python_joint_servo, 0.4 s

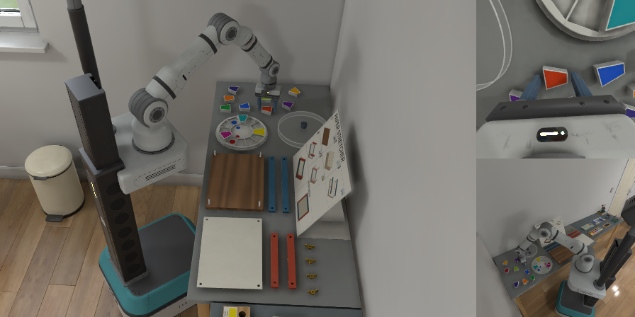R joints -6 56 87 0 37 -38, 664 67 25, 0 0 -100, -70 71 0, 62. Torso joints 556. Base. Camera -451 -1340 1414, 41 60 -69, 83 -55 1
arm.servo_j([-0.111, 0.973, 1.517, 0.000, 0.648, -0.670])
arm.gripper.move(0.062)
torso.move(0.556)
base.move(0.000, 0.000, 0.000)

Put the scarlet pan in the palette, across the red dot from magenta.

arm.servo_j([-0.110, 0.977, 1.518, 0.001, 0.644, -0.671])
arm.gripper.move(0.041)
